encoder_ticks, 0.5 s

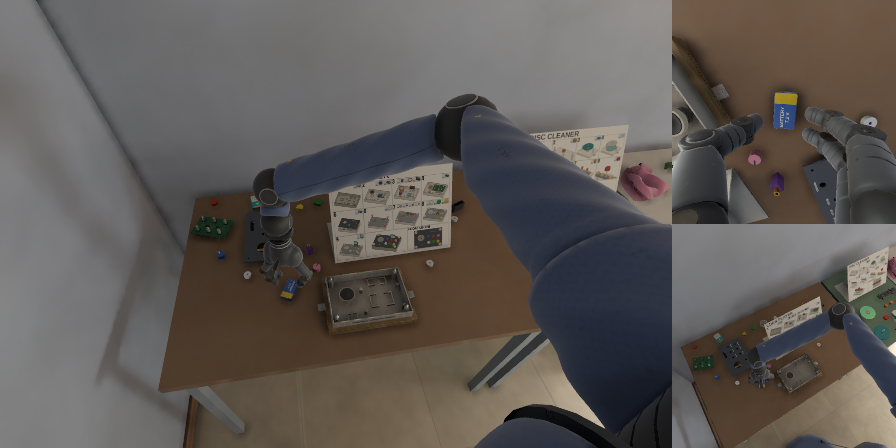R joints 79 19 -110 93 -68 -12 104, 700 -2 72, -1 0 -100, 50 87 0, 52, tips 0 -38 177, 15 37 178, -15 37 178. Torso joints 908. Base. Camera 136 -23 923, 66 -15 -74, -23 -97 0
2947,2261,802,3108,1279,1916,3228,52,0,-38,177,15,37,178,-15,37,178,908,0,0,2048

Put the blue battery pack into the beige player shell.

2937,2258,799,3098,1287,1906,3222,52,0,-38,177,15,36,179,-15,37,178,908,0,0,2048
